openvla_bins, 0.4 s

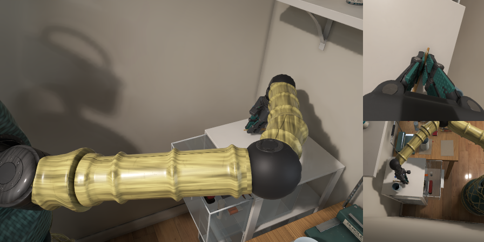R 293 28 1085, -23 63 74, -21 -77 60, 8. Camera 1605, 0 -80 -60

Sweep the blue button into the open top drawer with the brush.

131 141 127 128 128 128 0
